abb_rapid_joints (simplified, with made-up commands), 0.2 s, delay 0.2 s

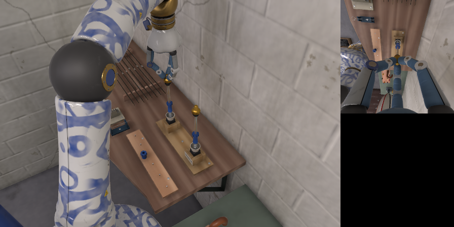R joints -39 21 -7 72 3 88 67, 453 262 232, -1 -1 -100, 82 -58 -1, 6, tips 0 -11 146, 10 5 146, -10 6 146. Torso joints 269. Camera 87 -256 699, 41 58 -70, 78 -62 -5
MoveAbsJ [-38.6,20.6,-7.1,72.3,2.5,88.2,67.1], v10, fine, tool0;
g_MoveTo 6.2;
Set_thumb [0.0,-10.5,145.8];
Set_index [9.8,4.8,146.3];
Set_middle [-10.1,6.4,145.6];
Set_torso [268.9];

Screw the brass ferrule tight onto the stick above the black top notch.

MoveAbsJ [-43.2,21.0,-14.2,72.4,5.4,88.1,112.9], v150, fine, tool0;
g_MoveTo 0.0;
Set_thumb [0.0,-1.2,141.0];
Set_index [-3.2,-0.3,139.3];
Set_middle [0.0,-2.5,139.6];
